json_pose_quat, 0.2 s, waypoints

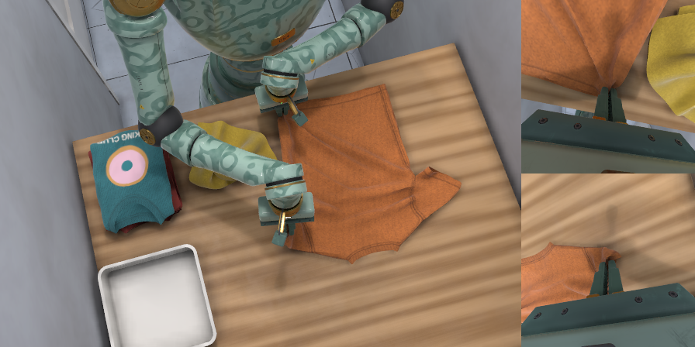R 491 -197 77, 28 -10 -96, -44 -90 -4, 4. L 234 -51 36, 4 2 -100, -27 -96 -3, 3. Base. Camera 630 -334 1302, -22 12 -97, 52 86 -1
{"right": {"position": [0.491, -0.197, 0.077], "rotation": [0.016, 0.962, -0.228, 0.149], "gripper": 0.004}, "left": {"position": [0.234, -0.051, 0.036], "rotation": [0.014, -0.990, 0.139, -0.016], "gripper": 0.003}, "base": [0.000, 0.000, 0.000]}

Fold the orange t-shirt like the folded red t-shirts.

{"right": {"position": [0.496, -0.170, 0.095], "rotation": [0.011, 0.970, -0.190, 0.153], "gripper": 0.006}, "left": {"position": [0.236, -0.044, 0.041], "rotation": [0.012, -0.990, 0.140, -0.015], "gripper": 0.001}}
